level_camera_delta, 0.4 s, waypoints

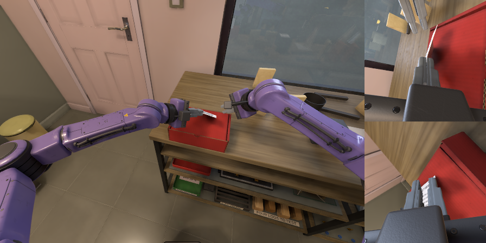R 178 413 474, -33 73 60, 35 68 -64, 13. L 63 403 440, 80 38 46, -14 86 -49, 0. Base. Head 0 46. Camera 1338, 0 72 70, 100 0 0

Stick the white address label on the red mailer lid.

R443516521500501500500 L495535485500500500500 B500500500 E500500
